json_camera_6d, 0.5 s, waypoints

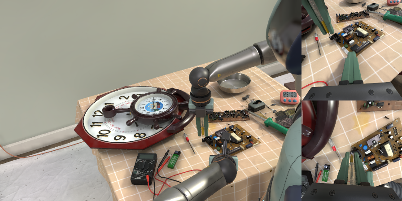R 189 117 1045, 14 83 54, 96 0 -26, 12. L 246 187 973, 25 1 97, 97 -1 -24, 0. Camera 1247, -14 -83 -53
{"right": {"position": [0.189, 0.117, 1.045], "rotation": [0.222, -0.554, 0.803, 0.965, 0.004, -0.263], "gripper": 0.012}, "left": {"position": [0.246, 0.187, 0.973], "rotation": [-0.007, -1.000, 0.015, 0.969, -0.010, -0.245], "gripper": 0.000}}

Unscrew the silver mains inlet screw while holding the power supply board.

{"right": {"position": [0.188, 0.120, 1.047], "rotation": [-0.824, -0.196, 0.531, 0.547, -0.517, 0.659], "gripper": 0.000}, "left": {"position": [0.246, 0.194, 0.976], "rotation": [-0.005, -0.999, 0.032, 0.970, -0.013, -0.244], "gripper": 0.000}}
